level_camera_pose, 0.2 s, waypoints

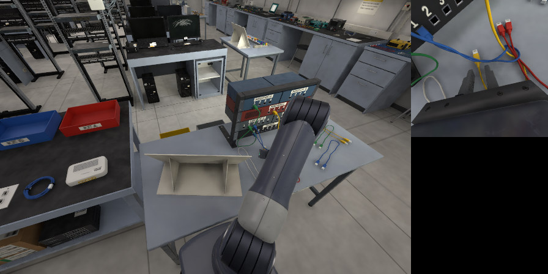R 358 731 594, 14 70 69, 98 -1 -19, 26. Base. Head -20 45. Camera 753, 0 71 71, 100 0 0
R589683398514570569598499481026 B500500500 E500500

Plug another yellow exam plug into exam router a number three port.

R589684400515570570598499480026
